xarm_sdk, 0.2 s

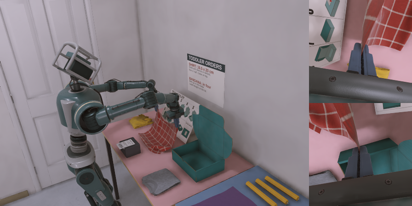R 602 -139 195, 9 0 -100, 100 -2 9, 2. L 602 170 190, 8 -14 -99, -100 0 -8, 2. Base. Camera -146 -1478 1055, 37 83 -41, 90 -44 -8
right.set_servo_cartesian([602.0, -138.7, 195.5, 174.9, -0.1, 89.1])
right.set_gripper_position(13)
left.set_servo_cartesian([602.0, 170.1, 190.4, -175.3, -8.0, -90.7])
left.set_gripper_position(14)
base.move(0.0, 0.0, 0.0)

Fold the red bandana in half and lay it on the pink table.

right.set_servo_cartesian([602.6, -139.7, 194.6, 174.7, -0.5, 89.6])
right.set_gripper_position(2)
left.set_servo_cartesian([602.3, 170.2, 190.1, -175.2, -8.0, -90.8])
left.set_gripper_position(0)
